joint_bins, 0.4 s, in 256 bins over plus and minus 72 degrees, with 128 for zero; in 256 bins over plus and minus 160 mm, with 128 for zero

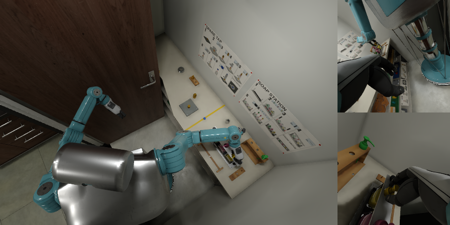R joints 24 15 99 88 -62 -86 70, -27 -645 987, -4 0 -100, -100 -9 4, 22, tips 15 29 124, 24 67 125, 6 65 125. L joints 57 1 -51 52 79 -98 -95, 431 4 1070, -2 -2 -100, 71 71 -3, 45, tips 16 -17 125, 24 -76 126, 6 -77 126. Torso joints 523. Base. Camera -44 -221 2169, 34 -8 -94, -28 -96 -2

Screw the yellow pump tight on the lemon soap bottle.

130 130 125 140 126 121 116 96 128 121 128 128 135 128 128 135 128 128 128 128 128 128 128 128 118 128 128 128 128 128 128 128 128 128 128 128 128 128
